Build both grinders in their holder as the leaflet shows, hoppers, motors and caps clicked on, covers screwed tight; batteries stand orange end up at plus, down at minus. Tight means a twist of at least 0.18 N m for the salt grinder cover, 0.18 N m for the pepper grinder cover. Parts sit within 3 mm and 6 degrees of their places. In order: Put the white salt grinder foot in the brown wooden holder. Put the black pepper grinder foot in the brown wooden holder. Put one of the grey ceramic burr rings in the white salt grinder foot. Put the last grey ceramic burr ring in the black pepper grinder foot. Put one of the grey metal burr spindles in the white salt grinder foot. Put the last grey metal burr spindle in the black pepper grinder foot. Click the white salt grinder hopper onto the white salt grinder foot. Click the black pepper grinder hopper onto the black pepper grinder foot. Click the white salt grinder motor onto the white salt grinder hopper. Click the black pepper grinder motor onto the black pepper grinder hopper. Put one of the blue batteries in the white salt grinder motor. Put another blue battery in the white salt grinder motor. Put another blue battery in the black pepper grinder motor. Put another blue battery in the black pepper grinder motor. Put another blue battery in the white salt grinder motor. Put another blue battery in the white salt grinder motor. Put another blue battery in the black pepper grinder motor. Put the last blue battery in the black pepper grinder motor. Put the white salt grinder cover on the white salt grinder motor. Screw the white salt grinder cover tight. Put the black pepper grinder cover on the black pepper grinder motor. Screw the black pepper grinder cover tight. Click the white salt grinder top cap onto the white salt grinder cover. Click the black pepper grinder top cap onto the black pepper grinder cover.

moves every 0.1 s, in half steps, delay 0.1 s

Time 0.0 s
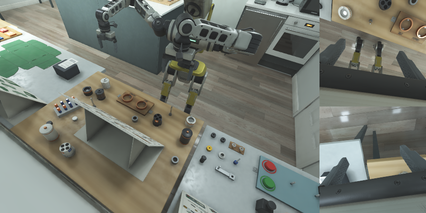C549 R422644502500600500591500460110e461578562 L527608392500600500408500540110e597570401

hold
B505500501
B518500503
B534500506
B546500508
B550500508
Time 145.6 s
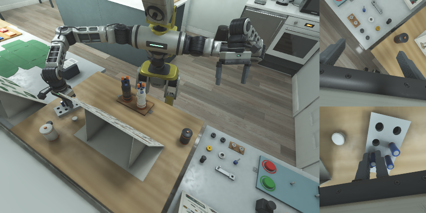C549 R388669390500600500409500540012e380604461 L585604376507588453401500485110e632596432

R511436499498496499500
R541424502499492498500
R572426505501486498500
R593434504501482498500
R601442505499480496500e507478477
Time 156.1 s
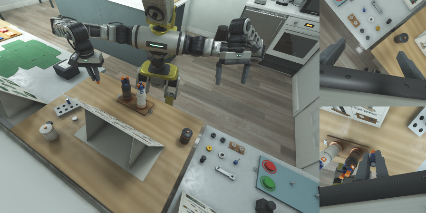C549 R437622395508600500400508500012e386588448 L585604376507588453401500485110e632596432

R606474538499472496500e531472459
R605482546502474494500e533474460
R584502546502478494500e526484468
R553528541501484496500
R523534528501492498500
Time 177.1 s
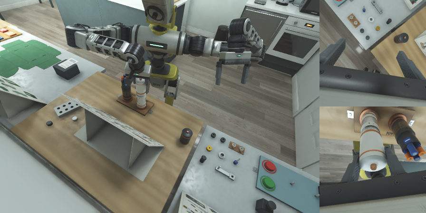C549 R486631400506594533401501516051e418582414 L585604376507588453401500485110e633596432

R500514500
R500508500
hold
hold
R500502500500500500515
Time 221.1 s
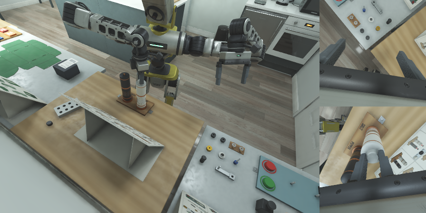C549 R486627399500600500533500406024e419564424 L585604376507588453401500485110e632596432

hold
R500506500
R500510500
R500512500
R500514500
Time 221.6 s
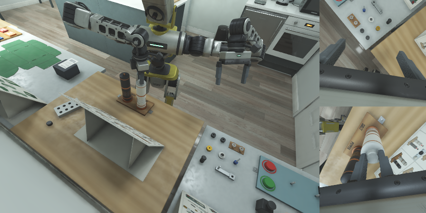C549 R486627400500600499533499406024e419564424 L585604376507588452401500485110e632596432

R500508500
R500500500
R500494500
R500490500
R500490500
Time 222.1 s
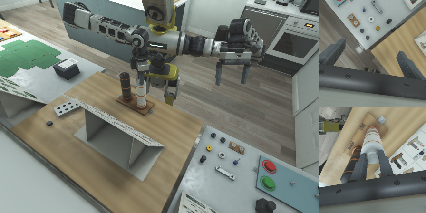C549 R486627400500600500533500406024e419565424 L585604375507588453401500485110e632596432

hold
R500496500
hold
R500498500
R500504500
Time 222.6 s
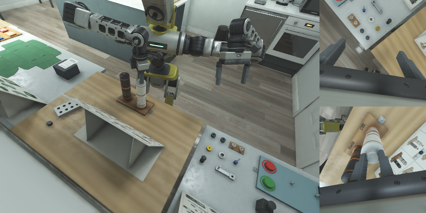C549 R486626400500600500533500406024e419564424 L585604376507588453401500485110e632596432

R500508500
R500506500
hold
hold
R500502500500500500519
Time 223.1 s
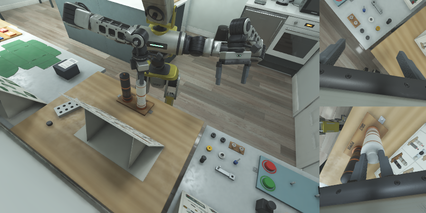C549 R486627399500600500533500406024e419565423 L585604376507588453401500485110e632596432

hold
hold
hold
R493484504
R481456509
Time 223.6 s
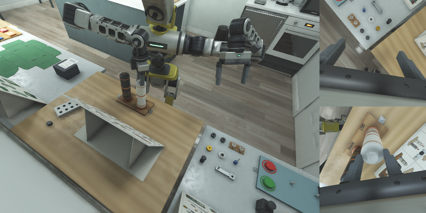C549 R486627400500600500533500406043e419565423 L585604376507588453401500485110e632596432

R453452519500504500500
R414476529499506502500e430500559
R388504532499506504500e413518570
R381520527499506504500e411536574
R380530519500508506500e418548574
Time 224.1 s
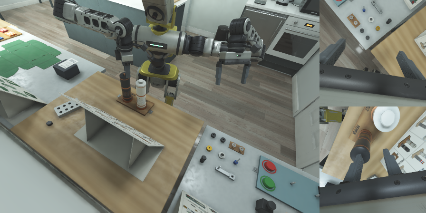C549 R466621406499600499529499404043e404565436 L585604376507588453401500485110e633596432

R380534510500510506500e428552575
R379538502500510506500
R379540493500510506500
R381542486500510506500
R384542476498510506500
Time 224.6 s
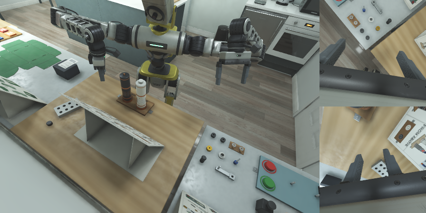C549 R434631407494600499521500402043e386580456 L585604376507588453401500485110e632596432

R384542468498510506500
R387544460500510508500e489526522
R391546453500510508500e496514505
R396546444498510508500
R397546438498510506500
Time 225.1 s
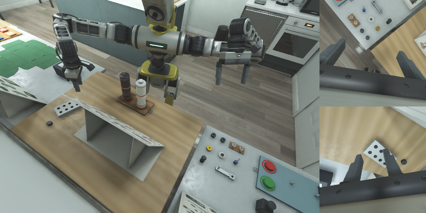C549 R404642397490599499511500401043e381590464 L585604376507588453401500485110e632596432

R401546431500508506500
R409548425500508506500
R415550421498508506500
R424552419498508506500e528510421
R434556420498506506500e536516415
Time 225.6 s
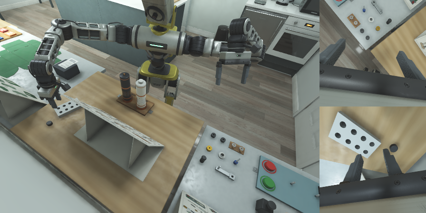C549 R379655378486599500503501400043e384592452 L585604376507588452401500485110e632596432

R450558431498504506500e537526423
R465560448498504506500e533534439
R481548467e523530459
R492524483e511516484
R498506493498500501500e503502497
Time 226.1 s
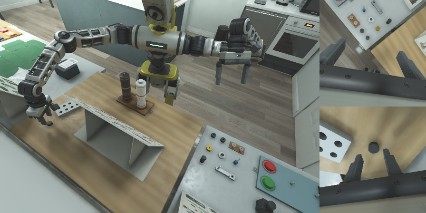C549 R369669365483599501499501400043e392599434 L585604376507588453401500485110e632596432

hold
hold
hold
hold
R500514500
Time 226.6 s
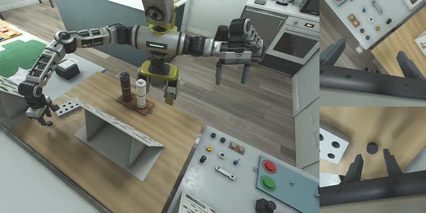C549 R369669365483598500499500400043e392599434 L585604376507588453401500485110e632596432

R500526500
R501530498
R501526498
R500516500
hold
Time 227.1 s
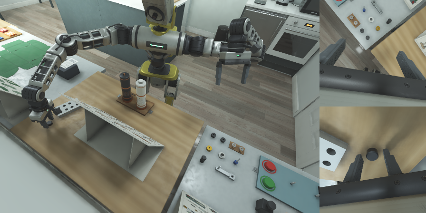C549 R369675364483598500499500400043e393602432 L585604376507588453401500485110e632596432

R500500500
hold
R500500500500500500473
hold
hold
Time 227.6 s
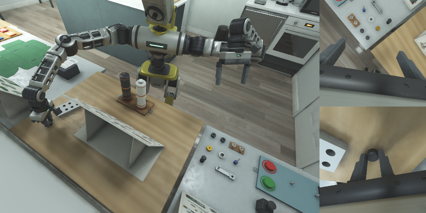C549 R369675364483598500499500400025e393602432 L585604376507588453401500485110e632596432

hold
R501496502
R507474512
R514452525500498500500
R527446543500496500500
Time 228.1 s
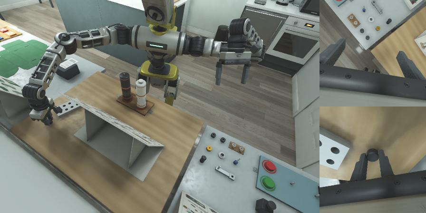C549 R370672366482598500499500400024e392601434 L585604375507588453401500485110e632596432

R541452560500494500500
R552454570501494498500e467470576
R561452574502492499500
R570450575502492499500
R576452575502490499500
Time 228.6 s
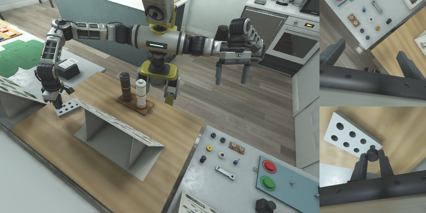C549 R383658383482598498506499400024e383593453 L585604376507588453401500485110e633596432

R583450571502490499500
R587450565502490501500
R591450560502488501500
R595450553501488498500e504478507
R598450548502490499500
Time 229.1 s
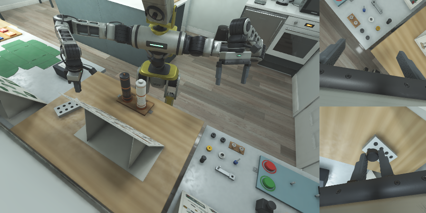C549 R406644401482598496516499401024e380592465 L585604376507588453401500485110e633596432

R602450543502490499500
R604450537502488499500
R605450531502488499500
R608452524501490498500
R609452518501490498500e549430439
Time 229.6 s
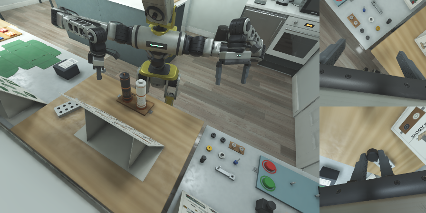C549 R434631411482598495526500403024e384581458 L585604376507588453401500485110e632596432

R613454513502492499500e565424434
R611460506502492499500e574430434
R594480499
R570498496501496498500
R538506497
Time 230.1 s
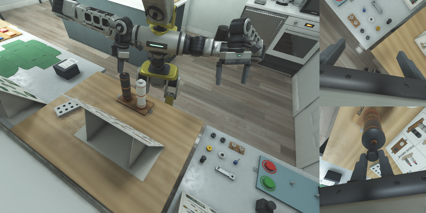C549 R460622413482598494532500405024e401564442 L585604376507588453401500485110e632596432

hold
hold
R502500501
hold
R500506500
